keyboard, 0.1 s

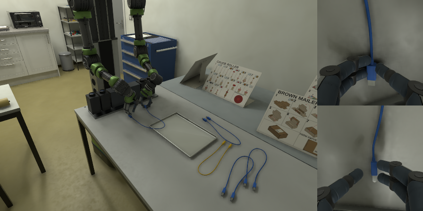R -173 710 1094, 1 100 1, -63 1 -77, 21, tips 0 -20 145, 12 19 147, -12 19 147. L -79 743 1228, -3 100 -1, -97 -3 -23, 7, tips 0 16 144, 12 -7 146, -12 -10 146. Base. Camera 1479, 1 51 86, 100 -3 0

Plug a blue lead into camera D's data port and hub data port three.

R> a3 f4 s1 i2 l2 x6 thumb 0 -2 1 index 0 0 1 middle 0 1 1 L> x7
